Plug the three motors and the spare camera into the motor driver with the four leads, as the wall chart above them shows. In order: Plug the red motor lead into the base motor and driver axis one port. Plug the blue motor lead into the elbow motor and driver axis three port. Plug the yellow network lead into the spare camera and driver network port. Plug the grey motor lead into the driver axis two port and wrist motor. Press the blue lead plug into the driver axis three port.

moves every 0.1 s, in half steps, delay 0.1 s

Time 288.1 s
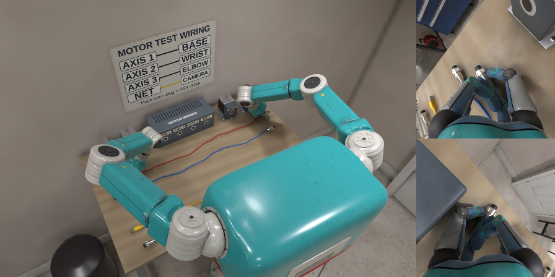C549 R570759512552579533556497418021t500489622i483500577m500523623r511500599e599682466 L424758414449579465445502584021t500512622i483500577m500477624r511500598e432676375

Lm500513496
R501498498 Lm500513494
Lt500498498m500512494
Rm500502500 Lt500495496m500513492
Lm500513492
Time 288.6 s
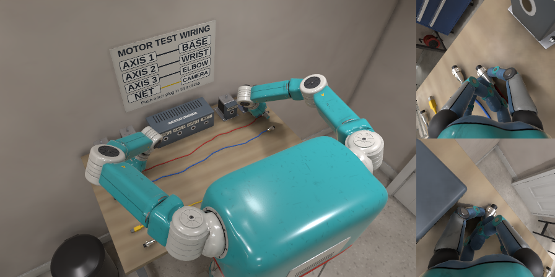C549 R570759512552579533556497418020t500489622i483500577m500523623r511500599e599682466 L424758414449579465445502584011t500514623i483500577m500490621r511500598e432676375

Rm500503500 Lt500492495m500513492
Lt500492496m500513492
hold
Rm500501501
Rm500493501
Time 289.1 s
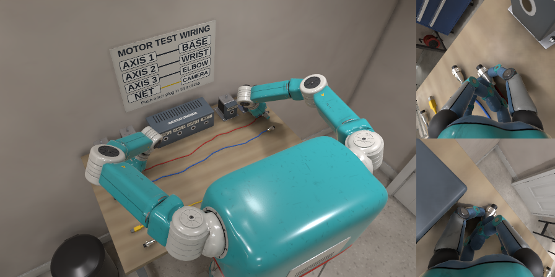C549 R570759512552579533556497418022t500489622i483500577m500524623r511500599e599682466 L424758414449579465445502584010t500515622i483500577m500491620r511500598e432676375

hold
hold
Rm500496500
hold
hold
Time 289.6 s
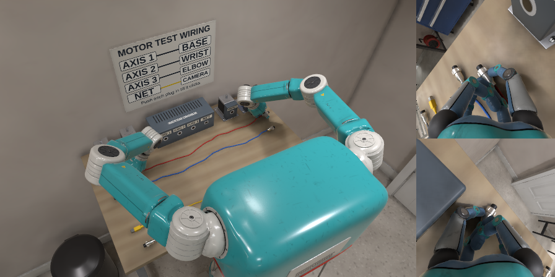C549 R570759512552579533556497417017t500489622i483500577m500519624r511500599e599682466 L424758414449579465445502584010t500515622i483500577m500491620r511500598e432676375

hold
hold
hold
hold
R501498498
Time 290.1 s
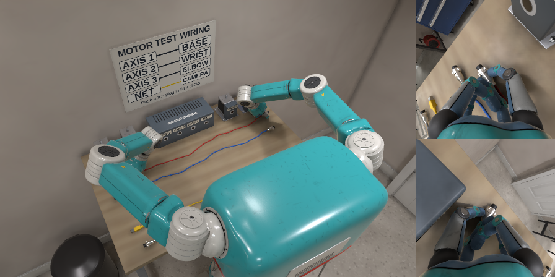C549 R570759512552579533556497417017t500489622i483500577m500519624r511500599e599682466 L424758414449579465445502584010t500515622i483500577m500491620r511500598e432676375

R501496498
R500496500
hold
hold
hold
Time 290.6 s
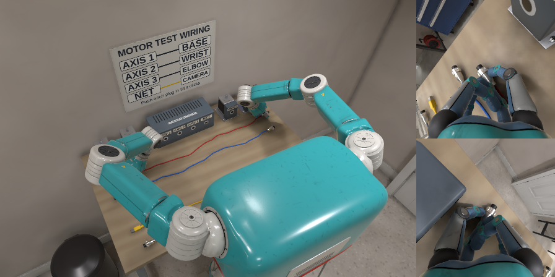C549 R570759512552579533556497418015t500489622i483500577m500518624r511500599e599682466 L424758414449579465445502584010t500514622i483500577m500491620r511500598e432676375

Rm500490497
Rm500486494
Rm500486493
Rt500503496m500486492
Rt500504496m500487492
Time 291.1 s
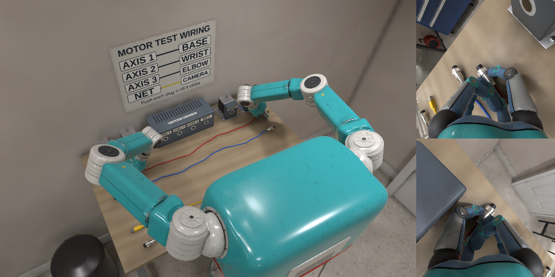C549 R570759512552579533556497418011t500486623i483500577m500510621r511500599e599682466 L424758414449579465445502584010t500514622i483500577m500491620r511500598e432676375

Rm500487492
Rm500487492
Rm500487492
hold
hold
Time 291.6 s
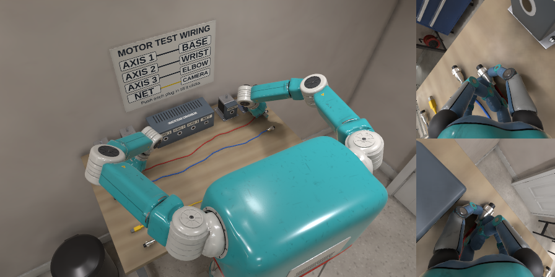C549 R570759512552579533556497418010t500484622i483500577m500508620r511500599e599682466 L424758414449579465445502584010t500515622i483500577m500491620r511500598e432676375

R498478492500498500500 L501488498
R493458481502492501500 L502478497500504500500
R474448466503484502500 L505474496502512501500
R456450452502476504500 L506476494503522502500
R443460444502470504500 L506478494505530503500
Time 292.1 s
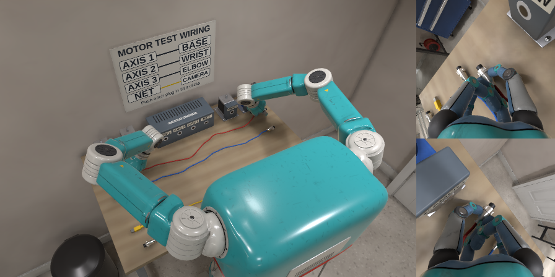C549 R565751507548579538564499423010t500484622i483500577m500507620r511500599e601676467 L424754414447579469451501587010t500515622i483500577m500491620r511500598e431673374

R436470440504468505500 L506478494505534503500
R431480440504468505500 L507476497505536503500
R430486441502466504500 L508476498505536503500
R430488441501466505500 L512480500506534501500
R431490440501468505500 L513482506504536500500
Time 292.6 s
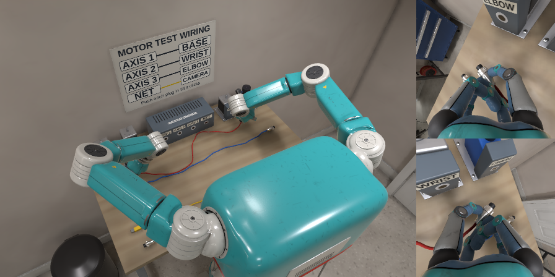C549 R549745493532579552582503444010t500484622i483500577m500507620r511500599e597671466 L425749414439578489478496597010t500515622i483500577m500491620r511500598e427666368

R430490441503468507500 L515488507504536500500
R430490441503466507500 L516494508506536501500
R432490442501466505500 L515496509506536501500
R432490442501466505500 L514498511505536499500e496488488
R430488441500466507500e458494481 L516498512505536499500e493490484
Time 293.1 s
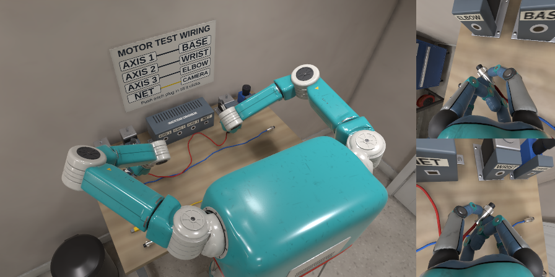C549 R527743476508580560596509475010t500484622i483500577m500507620r511500599e587670463 L430747417439578517516491598010t500515622i483500577m500491620r511500598e424663363

R430488441500466507500 L515498509505536499500e489496479
R430488441499468506500 L515500509505536499500e489494479
R432492442499468506500 L515500509505534499500
R430492446499466506500 L514498511507534497500
R429494448499466506500 L514500511507536497500
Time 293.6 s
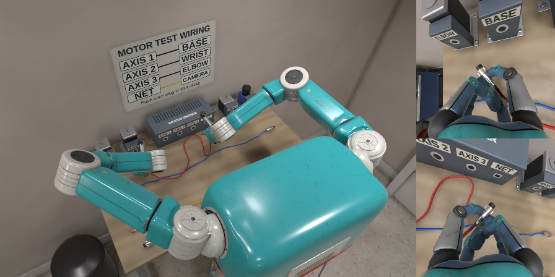C549 R507741460484580558599515507010t500484622i483500577m500507620r511500599e576669458 L434748422450577540547485587010t500515622i483500577m500491620r511500598e422661359

R426498453499466506500 L511500513507538497500
R422504459499466506500 L510500515505536496500
R418510469499466506500 L507500516505536496500
R419518479497466505500 L504502516505536496500
R421526492497468505500 L501502517505536496500
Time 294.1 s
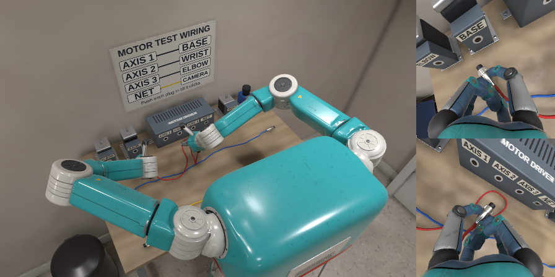C549 R485743449463579548591520537010t500483623i483500577m500507620r511500599e566672451 L437749426470576558573479565010t500515622i483500577m500491620r511500598e419661351

R426530502496470507500 L499502518502534497500
R444528508497476505500 L496504519502526497500
R461522511500484504500 L497502517504516498500e498508496
R480512506501492503500 L499500509e498510496
L499496502500502500500e500506500
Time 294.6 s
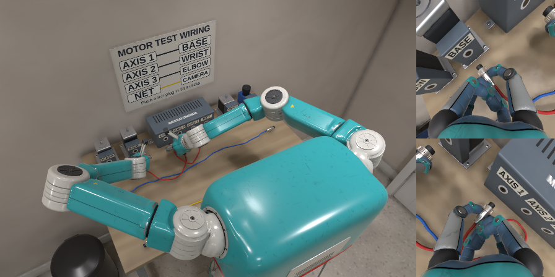C549 R468750450450579537579524556010t500482623i483500577m500506619r511500599e560680445 L437750431487575565586476545010t500515622i483500577m500491620r511500598e418662348

L501496498
hold
hold
hold
R497498510497500498500 L496496507498500499500
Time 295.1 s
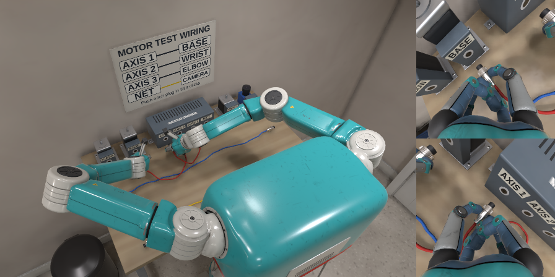C549 R468751450450579536579524556010t500482623i483500577m500506619r511500599e560681445 L437750432487575565586476545010t500515622i483500577m500491620r511500598e418663347

R491498518495498497500 L490496517497500498500e504496512
R488498521495498497500 L488496521494500499500e505498515
R489498522495498497500 L489496519494500499500e505498515
R491498518497500498500 L490494517e504496512
R493498515498500499500 L492494514e504498509
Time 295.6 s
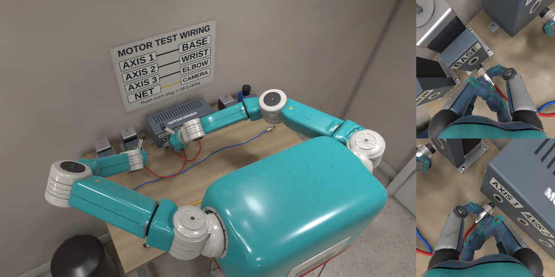C549 R465751455452581532579525556010t500483623i483500577m500506619r511500599e559682443 L434750436489578562586476546010t500515622i483500577m500491620r511500598e419662351

R493496512498500499500 L494496510e504498509
R493496512 L494498510
R494496510 L494496510
R495498509 L496496507
L497496505
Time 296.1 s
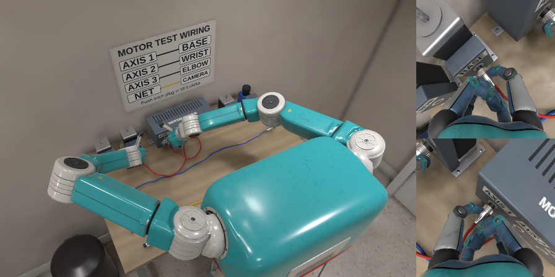C549 R463751458453582531579525556010t500483623i483500577m500506619r511500599e557683441 L432750439489578562586476546010t500515622i483500577m500491620r511500598e420661353

hold
hold
R494496513 L493496512
R491496518 L489496519
R490496520 L490496520
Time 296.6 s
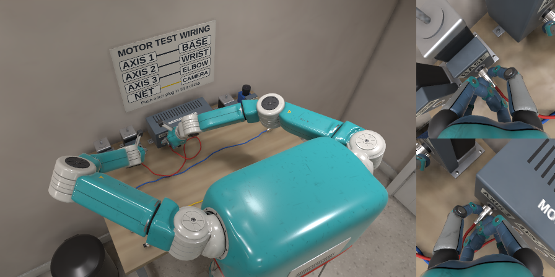C549 R463751459453582531579525556010t500483623i483500577m500506619r511500599e557684441 L431750440489578561586476546010t500514622i483500577m500491620r511500598e420661354

R490496520 L489494522
hold
L495498511
R501498503 L501498503
R506498494 L506496494
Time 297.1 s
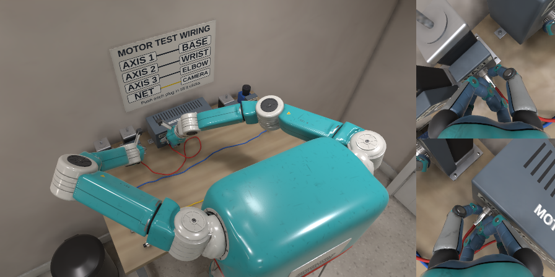C549 R462751460453582531579525556010t500483622i483500577m500507619r511500599e556685439 L431750441489578562586476546010t500515622i483500577m500491619r511500598e421661355

R506498494 L506496494
hold
hold
Rm500490494
Lt500505501m500498499
